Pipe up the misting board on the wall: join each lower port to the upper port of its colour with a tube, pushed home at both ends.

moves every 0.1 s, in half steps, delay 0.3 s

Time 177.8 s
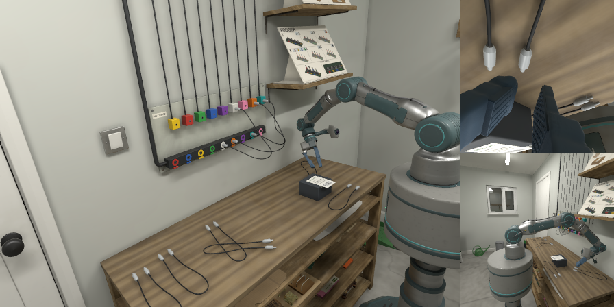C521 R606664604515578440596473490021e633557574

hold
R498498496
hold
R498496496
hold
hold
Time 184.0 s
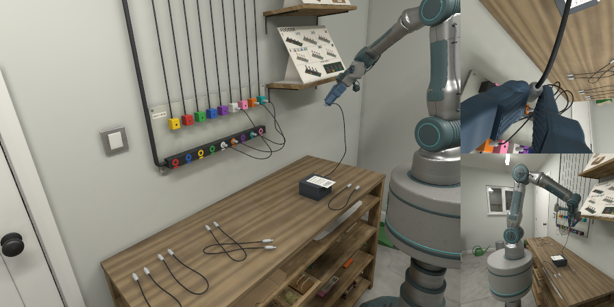C521 R606569581432573497496492400010e676485499

R459434466506538503500
R454440462504538502500
R450446457504538502500
R447452455504536504500
R447460453504534504500
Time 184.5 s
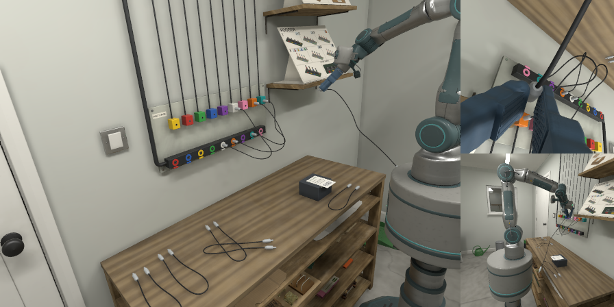C521 R596552573436573524462497407010e685485478

R447466455504530504500
R452472458504528504500
R460478464502524504500
R473484472502516504500
R489490487500508502500
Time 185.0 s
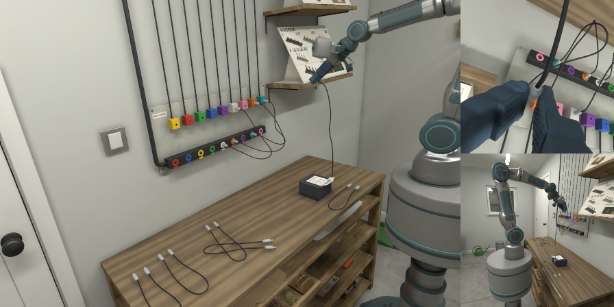C521 R582543562445570545437501422010e694486477

R500496496
hold
hold
hold
hold
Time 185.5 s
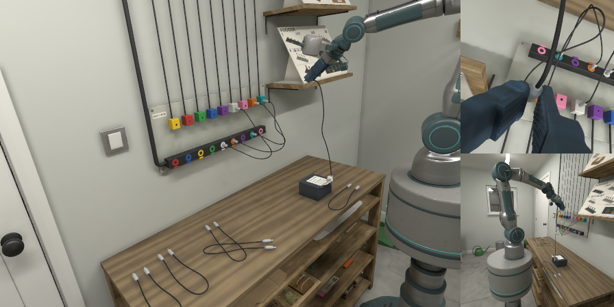C521 R578541559448569550431500427010e694485479

R504498500
hold
R504498500
hold
hold
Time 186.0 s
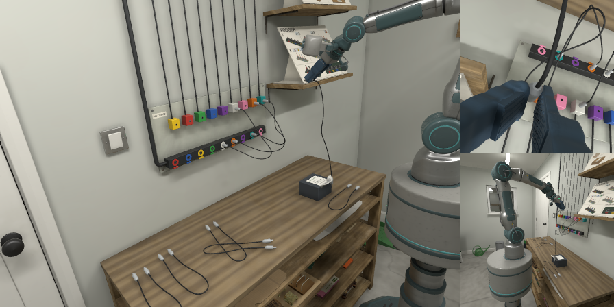C521 R579541559448569550431500427010e694485479

hold
B500501500
B497508500
B493520500
B488533500
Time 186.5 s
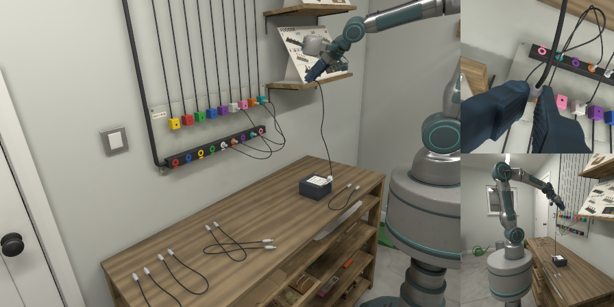C521 R579541559448569550431500427010e694485479

B484545500
R499498492 B481554500
B479559500
B478561501
B478560501
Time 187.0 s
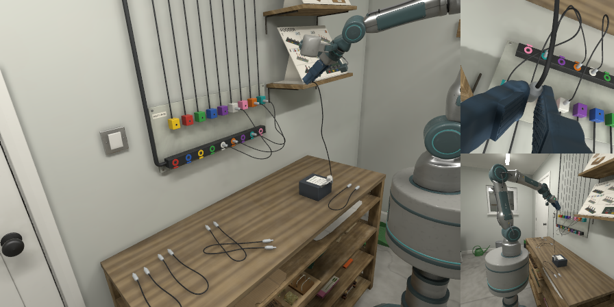C521 R571541542448569549431500427010e687485462

B480555500
B483547500
B487536500
B492523500
hold
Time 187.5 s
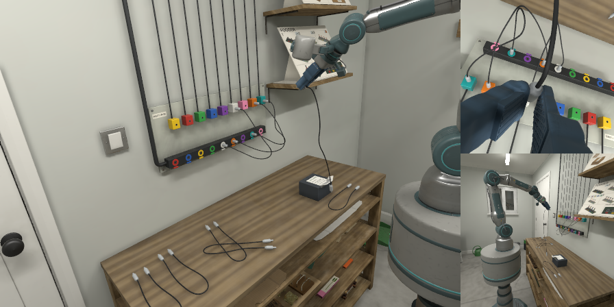C521 R559541513448569550431501427010e674485434

hold
hold
hold
hold
hold
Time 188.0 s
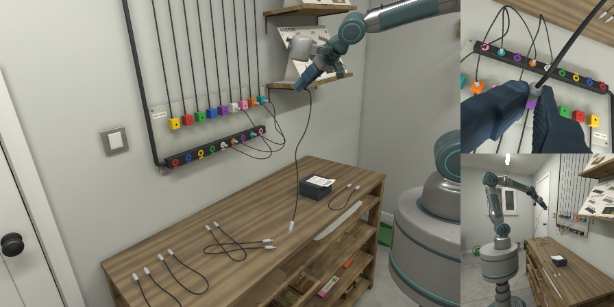C521 R557541509448569549431500427009e672485428

hold
hold
hold
hold
hold
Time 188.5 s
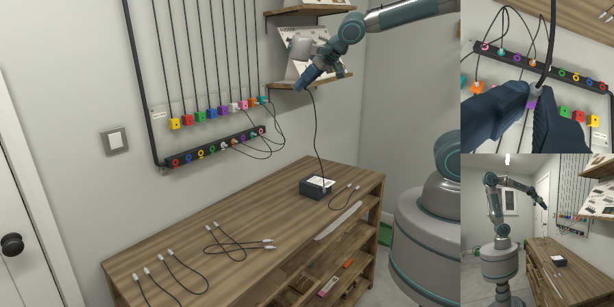C521 R557541508448569550431500427009e672485428

R491508515
R479520532
R463534554
R456538567
R455542571
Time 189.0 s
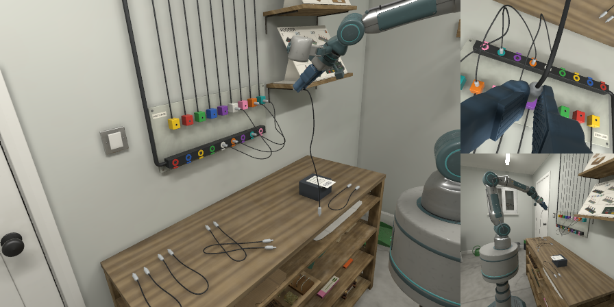C521 R555543511448569549432500427009e668485430

R457540570
R460538566
R462534564
R466532562
R468530559
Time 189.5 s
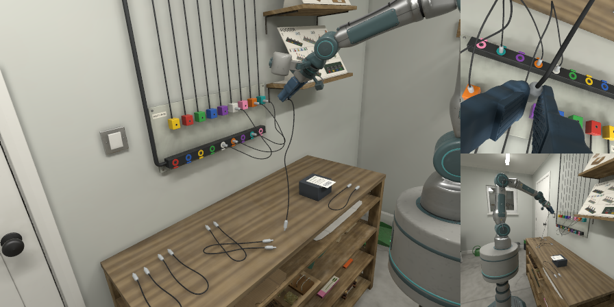C521 R543554529448570549432500427009e651484442

R471528557
R473526555
R475524553
R477522550
R481520548
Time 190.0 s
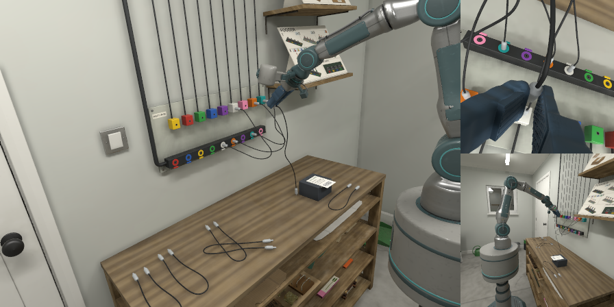C521 R534562544448570549432500427009e637487454

R482518546
R482516544
R484514544
R486512542
R488512537
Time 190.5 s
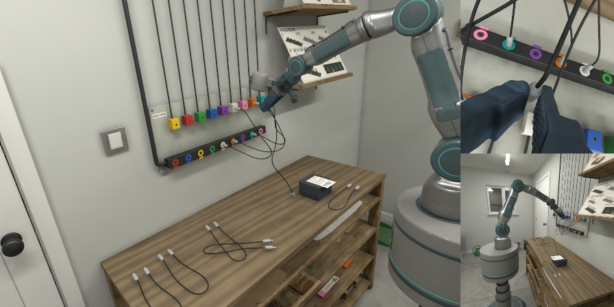C521 R528568557448570549431500427009e628492464

R489512535
R489510535
R491508535
R491510533
R491508531
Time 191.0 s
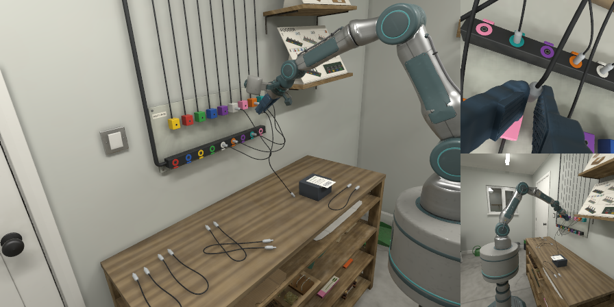C521 R524572567448570549431500427009e623496472

R493506529
R498502518
hold
hold
hold
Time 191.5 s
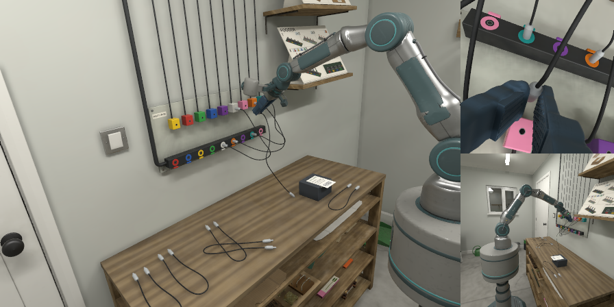C521 R522575575448570549431500427009e619500477

hold
R500498498
hold
R498496498
hold
hold
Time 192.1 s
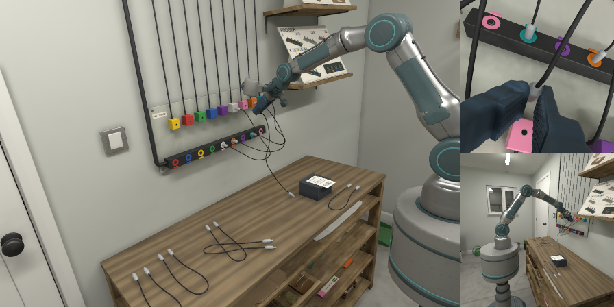C521 R522575575448569549431500427009e619500477

hold
R496488500
R486476503
R475464508500498500500
R469460513
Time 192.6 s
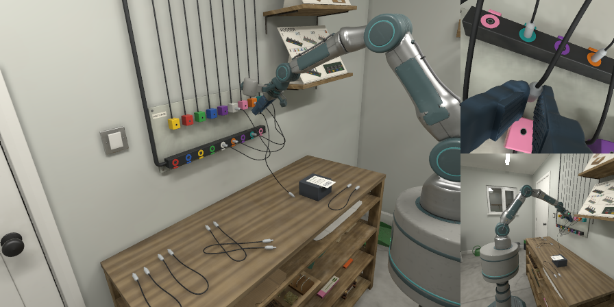C521 R521574575448569549431500427009e619501477

R473470517
R479484516502500502500
R484494518
R484496518
R487498513
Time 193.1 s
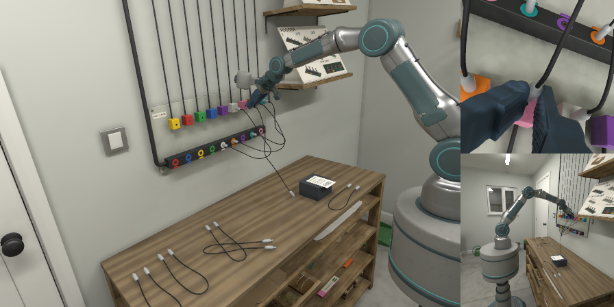C521 R514567579447569549432500427009e615504480

R489498511
hold
hold
hold
R498498502
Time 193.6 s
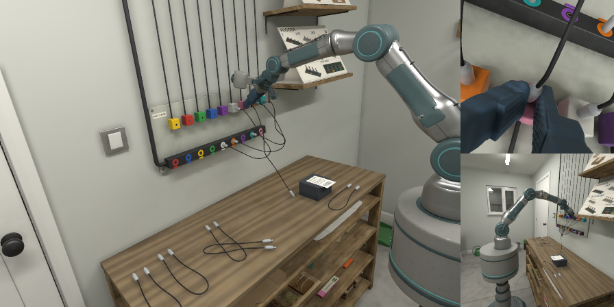C521 R512567581448570549432500427009e612507483

R502498498500500502510
R504498496
hold
hold
R504500496
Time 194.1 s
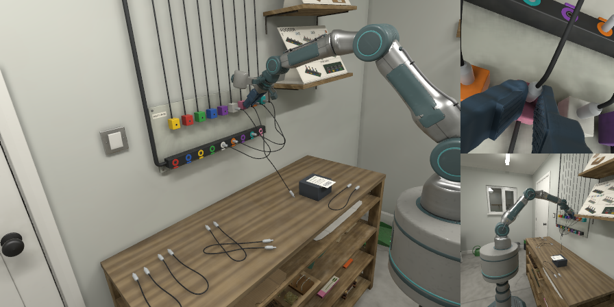C521 R512567581447569549432500427019e613506482

R507506493
R509514489502502500500
R511516489
R509516491500502500500
R508508497
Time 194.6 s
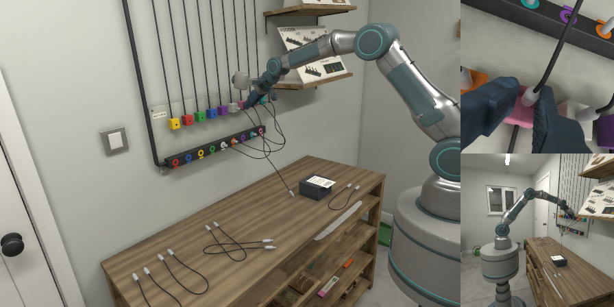C521 R513569580447569550432500427019e613505482

hold
hold
R502498498500500500480
hold
hold
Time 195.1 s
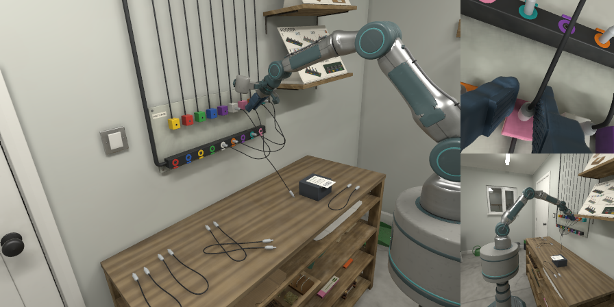C521 R514571579447569550431500428019e614505481

R502496498
hold
R496496504
R491498511
R484500518
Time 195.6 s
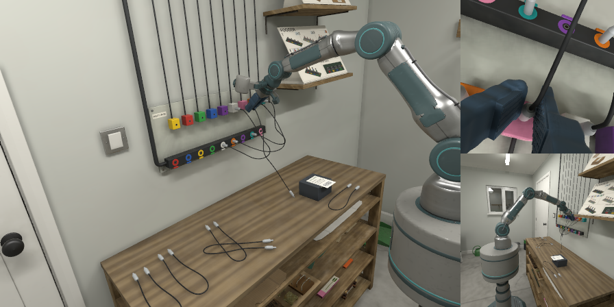C521 R514571579447569550431500428012e614505481

R478502524
R474504527
R474504527
R473506529
R474504527
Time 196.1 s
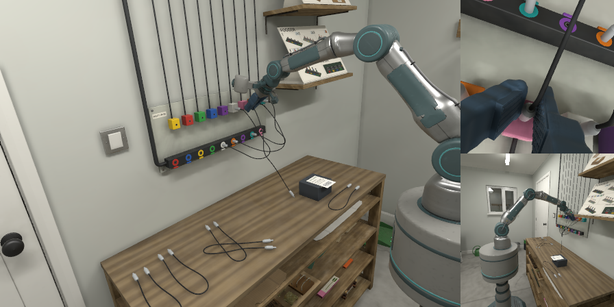C521 R513571580448570550431500428011e611508484

R485502515502498502500
R496498504
R498498500
hold
hold
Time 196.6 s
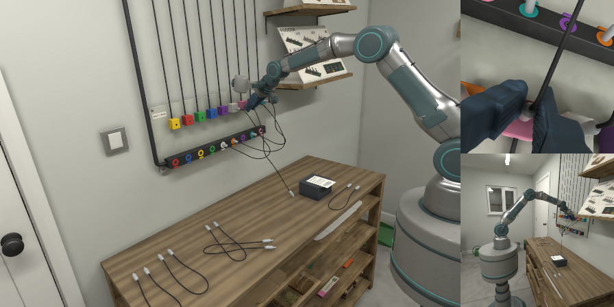C521 R513571581448569550430500428011e612507483

R498498502500498500514
hold
hold
R504496498502500502500
hold
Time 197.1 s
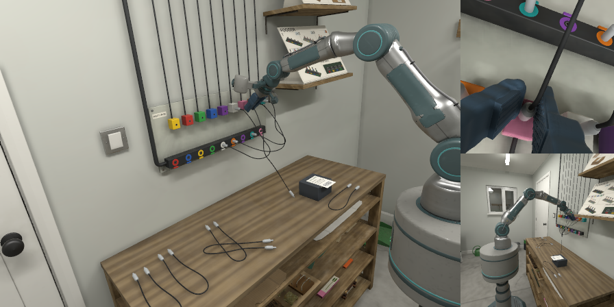C521 R512571581448569550431500428026e612507483

R507490491
R511484487
R520468474
R531458463498500500526
R549464447498500498500
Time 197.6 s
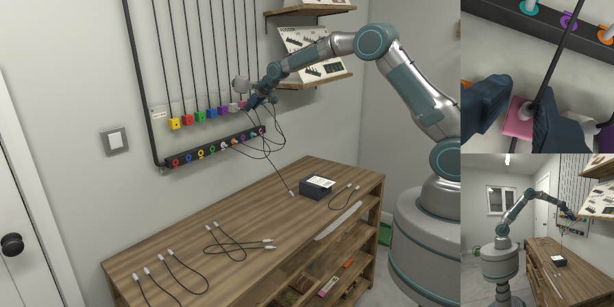C521 R513570580448569551431500428026e613505481

R564486438495500494500
R572516433493500491500
R574542433489500487500
R576558434487500485500
R578558434487500485500
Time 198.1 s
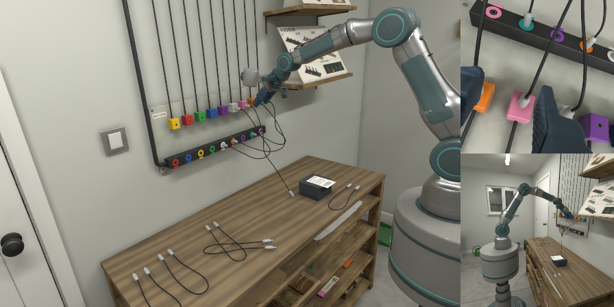C521 R526566567450571549431500428052e624495470

R578558432487500487500
R578558432487502487500
R576560434487502487500
R574564439487502485500
R571572445487500485500
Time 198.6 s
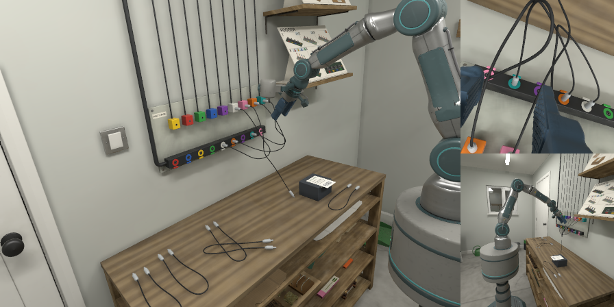C521 R545581550458581541431500428052e634490461

R567578449485502485500
R560586458485502485500
R555594465484502483500
R548602475482502484500
R541604486482504484500
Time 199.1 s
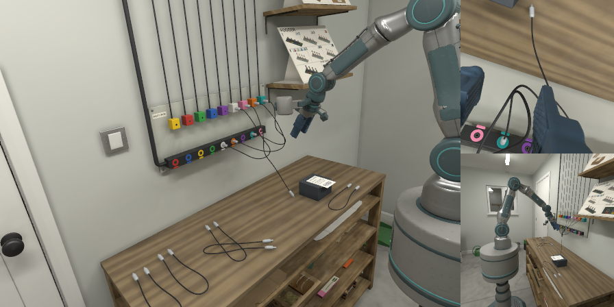C521 R563600537468590531430500429052e637488459

R534606497485504485500
R524604502485504485500
R517584504489502489500
R511558505493502493500
R506526501
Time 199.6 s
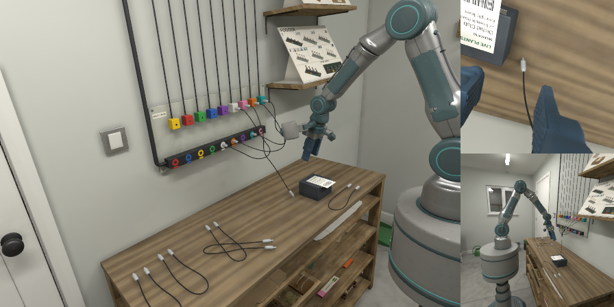C521 R572627534482597519428500431052e627495473

R504506500
R502498498500500500500
hold
R500502498500500500478
R496520500504506496500
